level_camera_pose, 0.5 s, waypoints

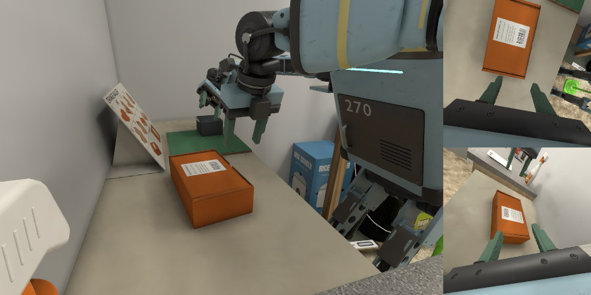R -43 178 774, -6 41 -91, -67 -70 -27, 60. L 44 170 465, -12 95 28, 92 0 39, 60. Base. Camera 377, 0 38 93, 100 1 0
R489545444494541409433430473060 L511543366488595528592500539060 B500500500

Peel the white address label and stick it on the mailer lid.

done
